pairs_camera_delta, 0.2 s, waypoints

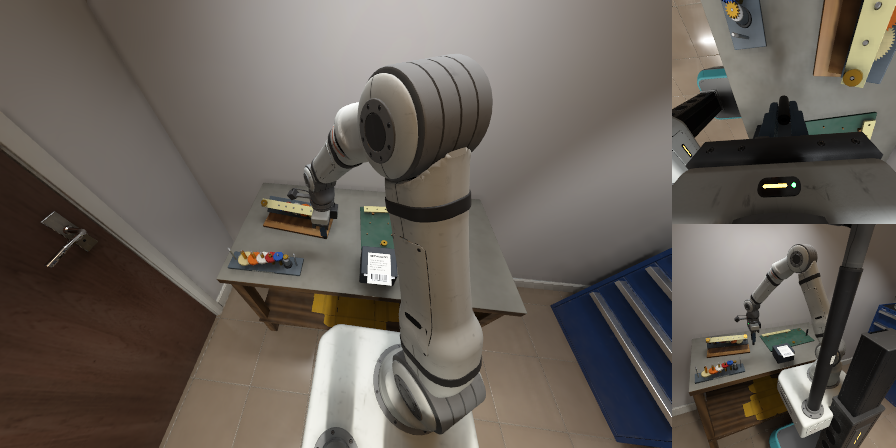R -39 19 743, 1 63 77, 12 -77 63, 15. Base. Head 8 51. Camera 746, 0 -63 -77

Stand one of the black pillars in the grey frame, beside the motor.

position x=-52 y=+14 z=-19 rotation rx=-0.3 ry=-0.3 rz=-0.1 grip=-15 | base forward=+0 left=+0 turn_left=+0.0 | head pan=-0.1 tilt=+0.0
